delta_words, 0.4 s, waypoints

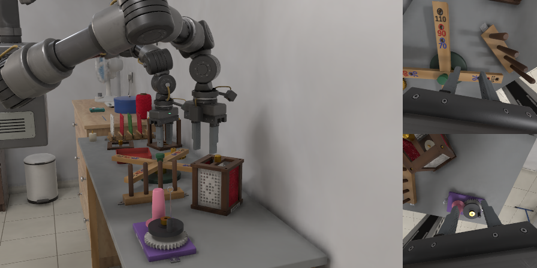R 10 291 1098, 0 100 0, 73 0 -69, 48. L -130 372 1472, 0 100 0, -56 0 -83, 40. Base. Camera 541, 0 23 97, 100 0 0

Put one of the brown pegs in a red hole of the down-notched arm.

R right 0 L right 40 down 6 near 94 ccw 15 B500500500
